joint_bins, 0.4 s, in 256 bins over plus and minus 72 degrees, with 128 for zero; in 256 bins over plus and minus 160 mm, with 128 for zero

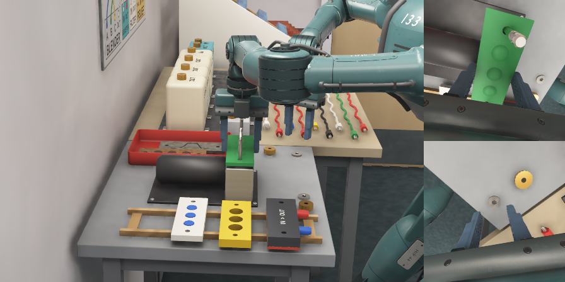R joints 86 73 -105 139 -106 78 8, 288 -256 61, 0 0 -100, 86 -51 0, 40. L joints 88 7 -95 88 -92 85 -9, 428 -42 100, 0 0 -100, -100 0 0, 57. Torso joints 393. Base. Camera 432 1359 626, 4 -94 -35, -100 -5 1

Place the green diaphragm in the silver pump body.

128 128 128 128 128 128 128 93 127 128 127 128 127 127 128 109 128 128 128 128
